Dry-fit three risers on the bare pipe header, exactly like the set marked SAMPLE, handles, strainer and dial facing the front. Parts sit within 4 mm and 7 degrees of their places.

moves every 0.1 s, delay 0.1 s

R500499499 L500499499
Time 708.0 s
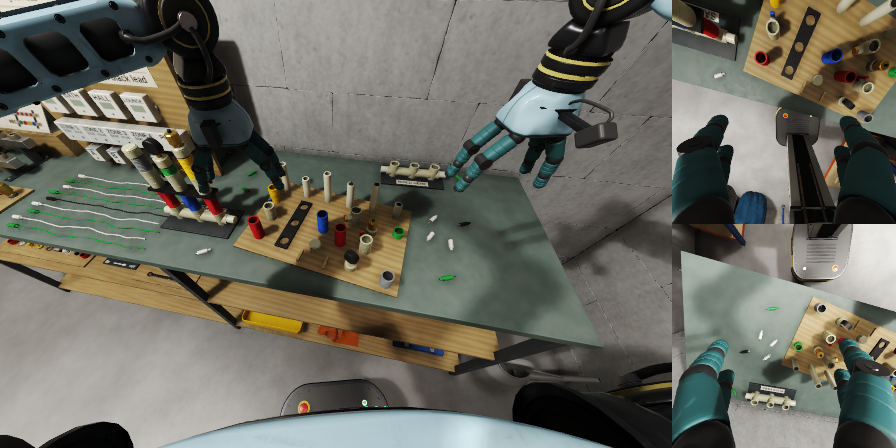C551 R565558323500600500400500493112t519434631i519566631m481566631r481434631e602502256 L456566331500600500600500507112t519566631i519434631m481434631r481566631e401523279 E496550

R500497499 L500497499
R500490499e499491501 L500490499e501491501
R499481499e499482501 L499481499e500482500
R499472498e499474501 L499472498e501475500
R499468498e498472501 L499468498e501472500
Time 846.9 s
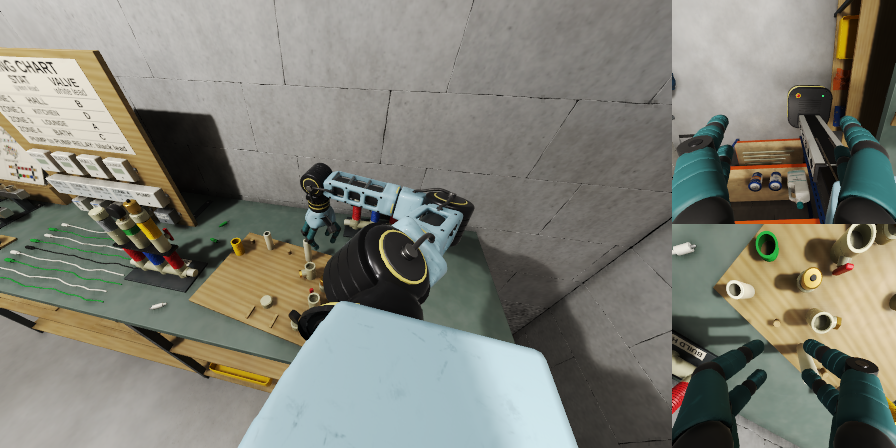C543 R486633371501600501410501455040t518472631i519528631m481528631r481472631e554576336 L424567182500600500527500596112t519566631i519434631m481434631r481566631e445540114 E426543

R482530475499510501500e491502506
R491522487
hold
hold
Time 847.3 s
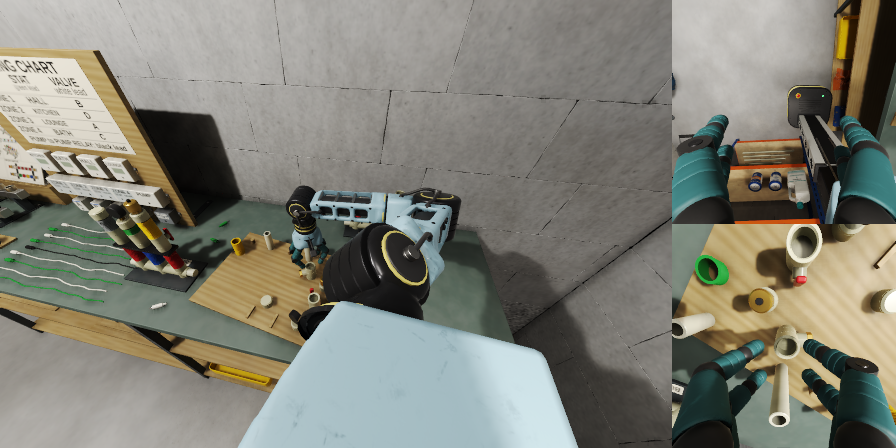C543 R479642361501600500405501469040t518472631i519528631m481528631r481472631e550577338 L424567182500600500527500596112t519566631i519434631m481434631r481566631e446540114 E426543

hold
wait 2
R501500500
hold
hold
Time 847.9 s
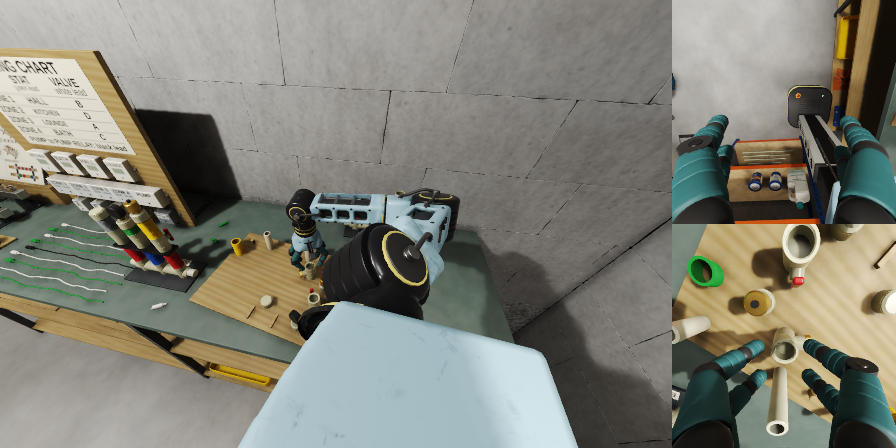C543 R478643361500600500405500469040t518472631i519528631m481528631r481472631e550577338 L424567182500600500527500596112t519566631i519434631m481434631r481566631e445540114 E426543

hold
R501507499500501500500t500505500i500495500m500495500r500504500
R501515499501502501500
R501520499t500505500m500495500
R501520499t500501500m500498500e498503500
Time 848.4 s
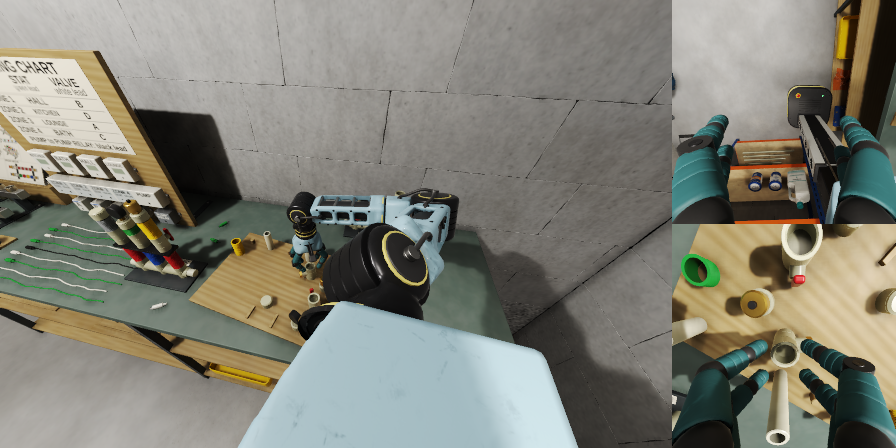C543 R478646361500600500405500470032t518476631i519524631m481524631r481475631e550577338 L424567182500600500527500596112t519566631i519434631m481434631r481566631e445540114 E426543

R501514499t500505498i500493498m500493498r500507498
Rt500502500i500497500m500497500r500502500
Rt500506499i500492498m500492498r500507499
Rt500500501i500499500m500499500r500500501
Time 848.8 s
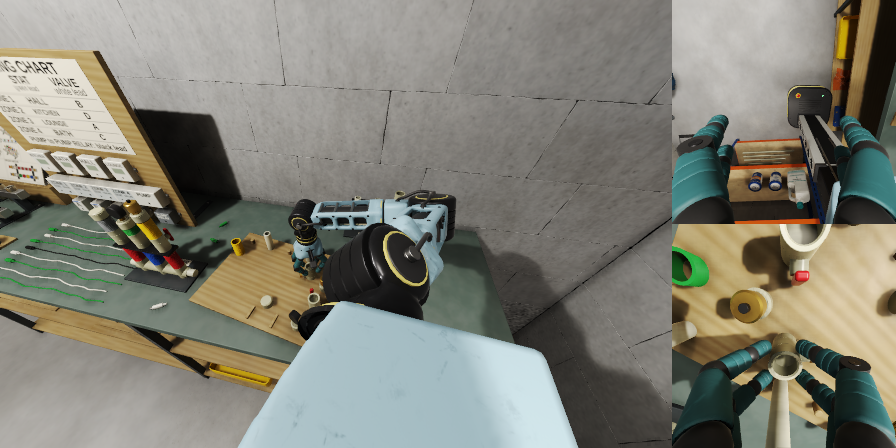C543 R478651360500600500404500471024t518480630i519520630m481519630r481479630e550578338 L424567182500600500527500596112t519566631i519434631m481434631r481566631e445540114 E426543

Rt500504499i500494499m500493499r500507499
Rt500507498i500488497m500488497r500512497
Rt500510497i500486495m500486495r500515495
Rt500509497i500487495m500488495
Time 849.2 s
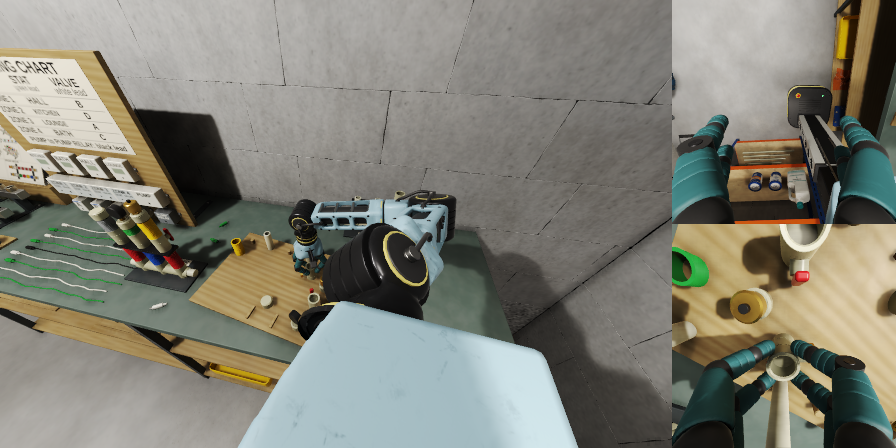C543 R478651360500600500404500471013t519484630i519513629m481513629r481485629e550578338 L424567182500600500527500596112t519566631i519434631m481434631r481566631e445540114 E426543

Ri500489496r500511496
R501497499
R501488499
R501477499
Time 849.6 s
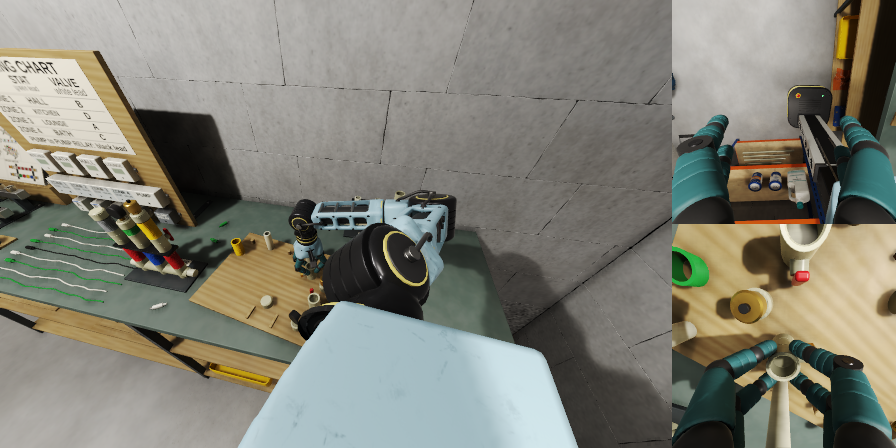C543 R479651360500600500404500471011t519485629i519513629m481512629r481486629e550578338 L424567182500600500527500596112t519566631i519434631m481434631r481566631e445540114 E426543

R501469499e504500497
R500469500
R501478500
hold
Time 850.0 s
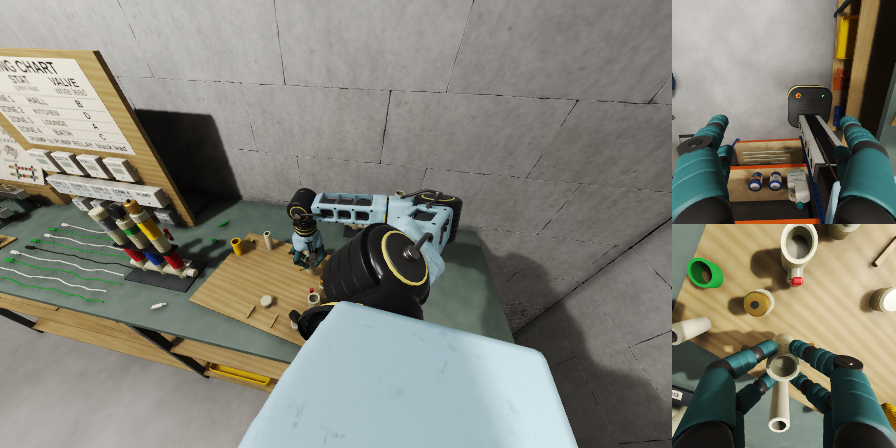C543 R478641360499600500404500471011t519485629i519513629m481512629r481486629e551577337 L424567182500600500527500596112t519566631i519434631m481434631r481566631e445540114 E426543

R501496499
hold
hold
R510493509500495500500
R519486519500490500500
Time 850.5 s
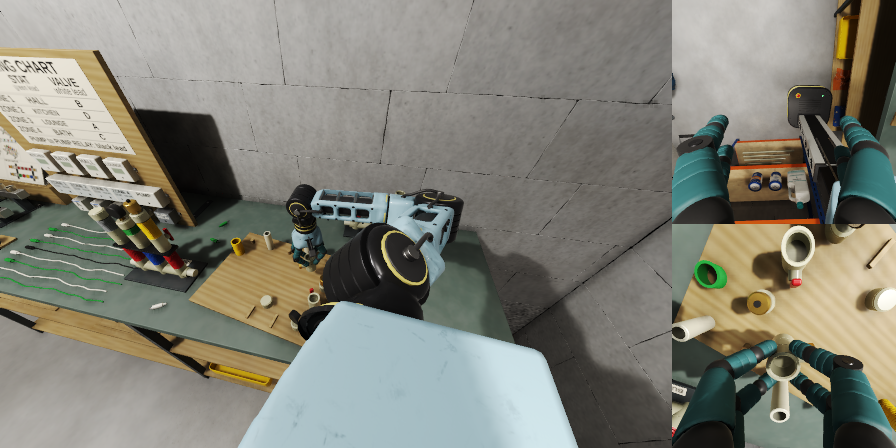C543 R479640360500600500404500471011t519485629i519513629m481512629r481486629e551577337 L424567182500600500527500596112t519566631i519434631m481434631r481566631e445540114 E426543

R531479531500484500500e513499489
R538475537500480500500e513498489
R542473542500477500500e512497490
R544471543500476499500e509494494
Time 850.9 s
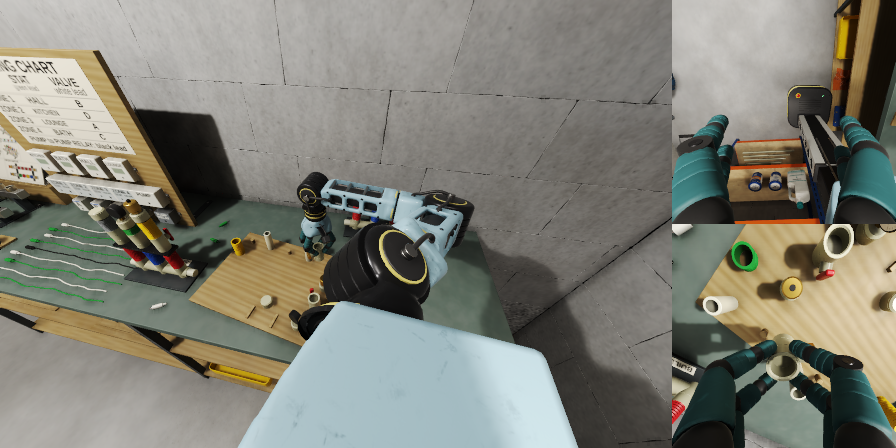C543 R487634369499600500410499456011t519485629i519513629m481512629r481486629e555576334 L424567182500600500527500596112t519566631i519434631m481434631r481566631e445540114 E426543

R544471543500476499500e507491497
R543471543501477499500e504491500
R542471543501477500500e501490503
R542471543501476500500e498489506
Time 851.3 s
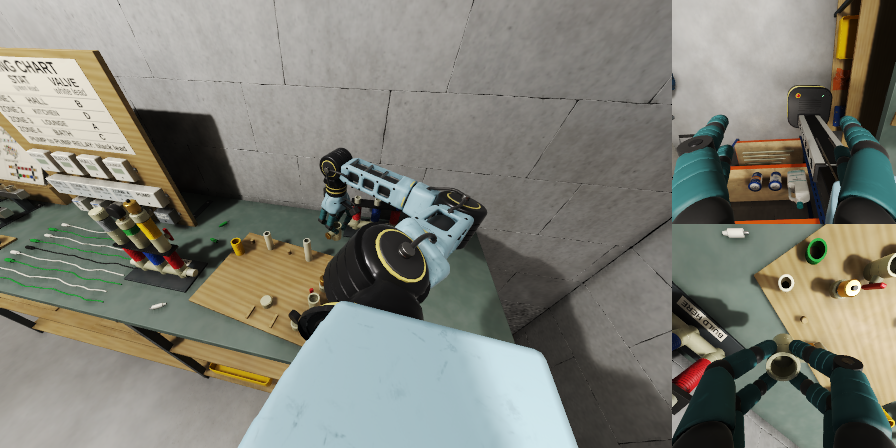C543 R501624384499600499425499433011t519485629i519513629m481512629r481486629e558574332 L424567182500600500527500596112t519566631i519434631m481434631r481566631e445540114 E426543

R542471542501476500500e496487509
R543471542501476500500e493485512
R543471543501476499500e489484515
R543471544501477499500e485482518
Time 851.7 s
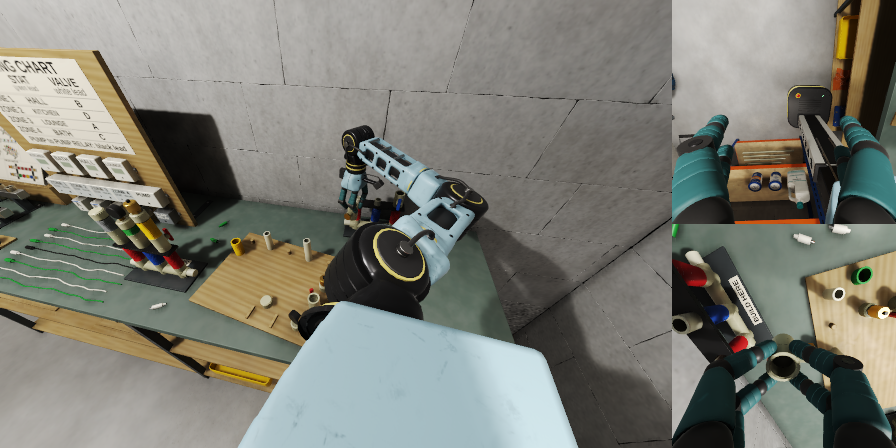C543 R515615398499600499446498416011t519485629i519513629m481512629r481486629e556570335 L424567182500600500527500596112t519566631i519434631m481434631r481566631e445540114 E426543

R542472543501477499500e481481520
R540475541501478500500
R533488532501482499500
R523501522501487499500
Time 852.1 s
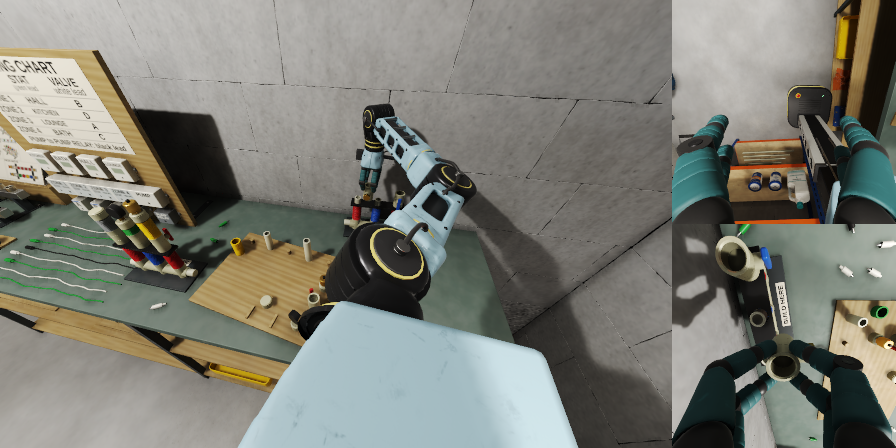C543 R529606413499600498471498404011t519485629i519513629m481512629r481486629e550564341 L424567182500600500527500596112t519566631i519434631m481434631r481566631e445540114 E426543

R514507512
R506505505501496499500
R502501501
Ri500488495m500490496
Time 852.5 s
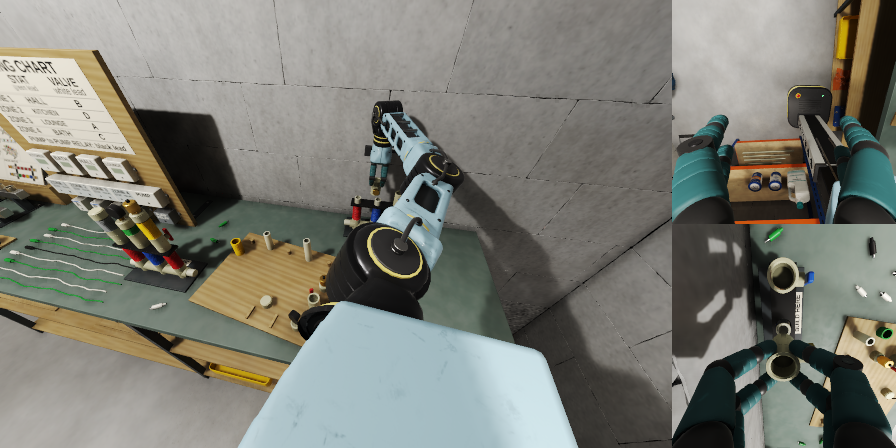C543 R535607419499600498482498402011t519485629i519513629m481512629r481486629e546561344 L424567182500600500527500596112t519566631i519434631m481434631r481566631e445540114 E426543

hold
hold
hold
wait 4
R500499498
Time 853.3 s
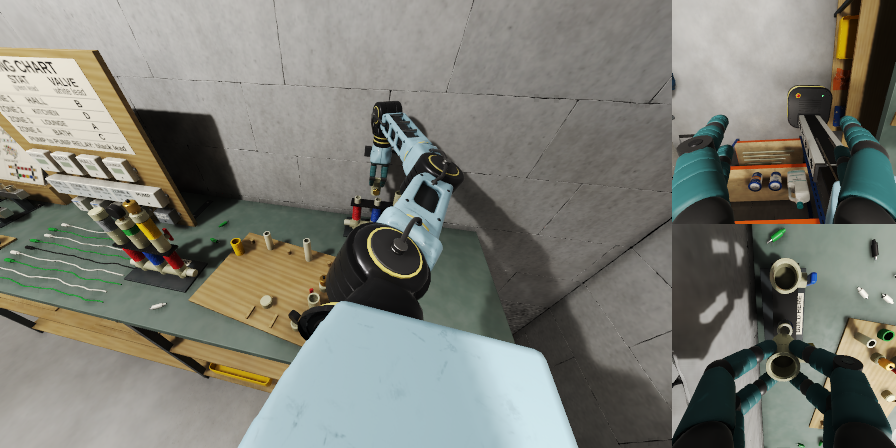C543 R535607419500600499483499401011t519485629i519513629m481512629r481486629e546561345 L424567182500600500527500596112t519566631i519434631m481434631r481566631e445540114 E426543

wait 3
R506502496501500501500
R511506493
R511509493
R508510495
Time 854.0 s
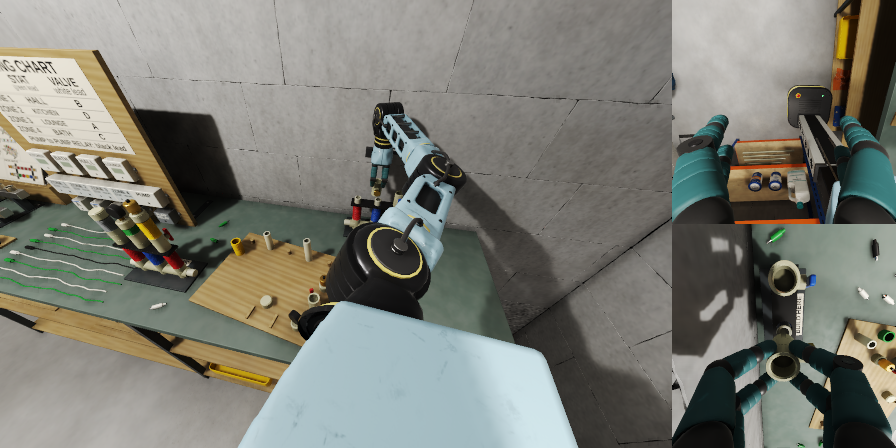C543 R537608418499600500483499401011t519485629i519513629m481512629r481486629e548562343 L424567182500600500527500596112t519566631i519434631m481434631r481566631e445540114 E426543

R503509498
R501509499
R500510499
R500511498
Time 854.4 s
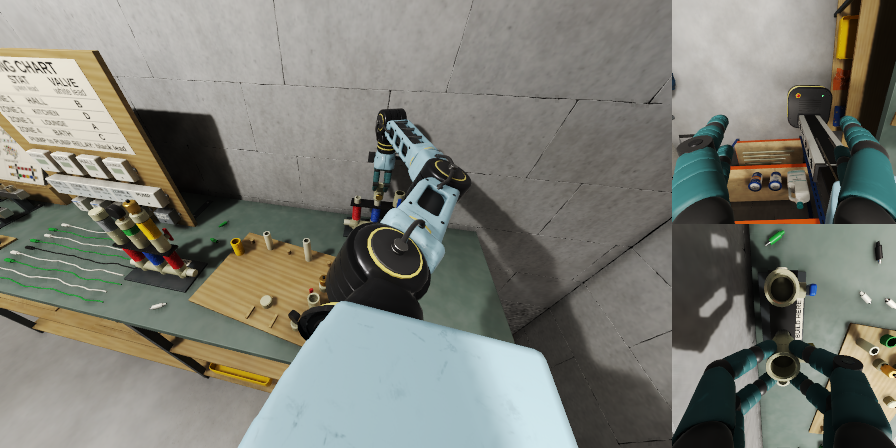C543 R538611418499600500483499401011t519485629i519513629m481512629r481486629e549563342 L424567182500600500527500596112t519566631i519434631m481434631r481566631e445540114 E426543

R501513498
R501513498
R501510499
R500505499
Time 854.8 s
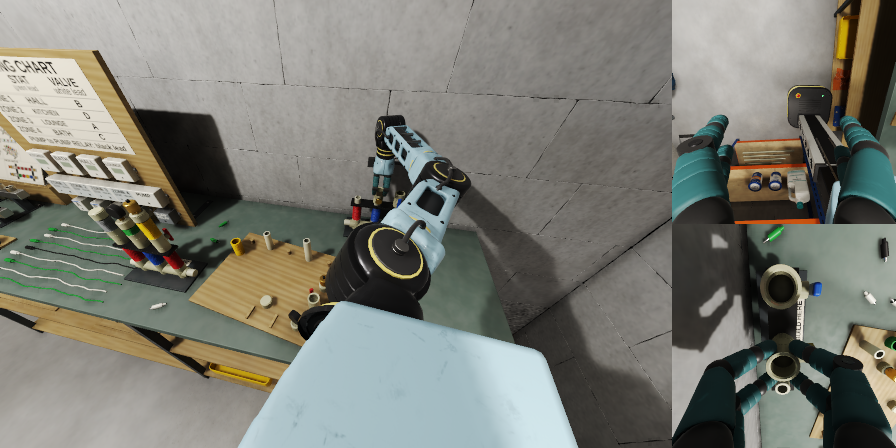C543 R539615418499600499483499401011t519485629i519513629m481512629r481486629e550564342 L424567182500600500527500596112t519566631i519434631m481434631r481566631e445540114 E426543

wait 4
Rt500503499i500494497m500495498r500505498
Rt500499500i500501500m500500501r500499500
Rt500498500i500502500m500502500r500498500
Rt500497500i500503500m500503500r500497500
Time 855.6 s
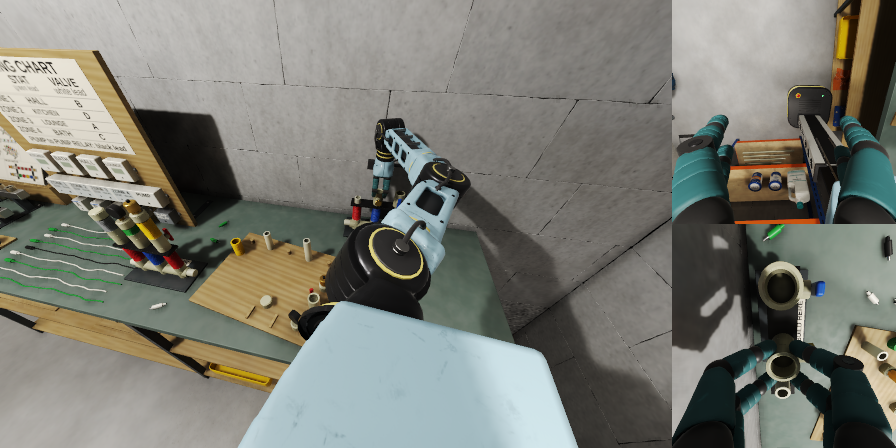C543 R538617418499600500483499401014t519484630i519514629m481513630r481485629e549564342 L424567182500600500527500596112t519566631i519434631m481434631r481566631e445540114 E426543

hold
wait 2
Ri500502500m500503500r500499500
Rt500498501i500504501m500504501r500498501
Rm500505501r500497501
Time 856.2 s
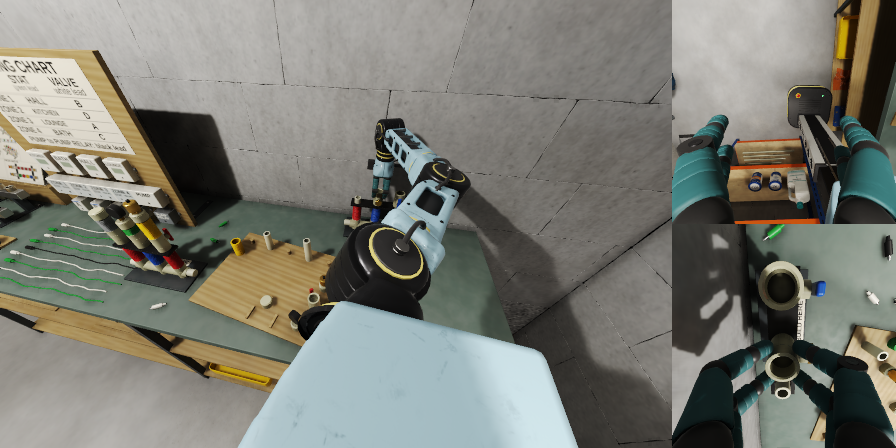C543 R538618418499600500483499401019t519482630i519517629m481517629r481482630e549564342 L424567182500600500527500596112t519566631i519434631m481434631r481566631e445540114 E426543

Rt500498501i500504501
Rt500498501r500498501
R500498499t500494501i500506501m500506501r500494501
R500490499e499501500
R500482499t500496500
